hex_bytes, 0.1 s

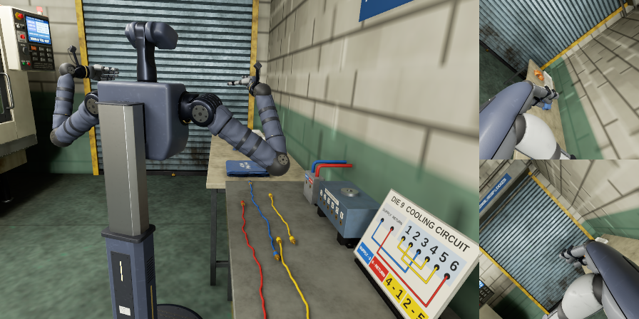R -11 9 1406, -83 -1 56, 55 -22 81, 96, tips 15 -12 123, 21 106 124, 4 106 125, -13 107 122, -28 104 102. L -647 -23 1574, 96 -2 29, 29 -4 -96, 96, tips 15 12 123, 21 -106 124, 4 -106 125, -13 -107 122, -28 -104 102. Base. Camera 1459, 1 27 96, 100 -3 0

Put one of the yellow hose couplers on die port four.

8008008008008008000008008008008008008008008008008008008008008008008008008008008008000008008008008008008008008008008008008008008008008487FE743
